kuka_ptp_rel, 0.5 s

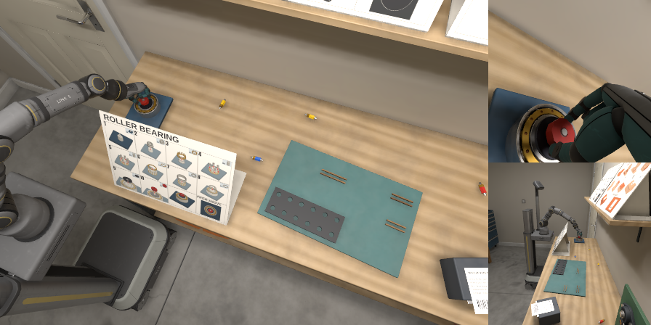R joints 35 31 25 93 -49 29 52, 579 -161 953, 0 0 -100, 85 -53 0, 16, tips 11 19 104, 14 58 105, 6 37 54. Torso joints 543. Base. Camera 166 -773 1871, 32 18 -93, 37 -93 -5

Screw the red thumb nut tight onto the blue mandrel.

PTP_REL {A1 -12.99, A2 3.32, A3 -8.53, A4 -6.96, A5 -4.83, A6 17.67, A7 30.01}
GRIP(1.4)
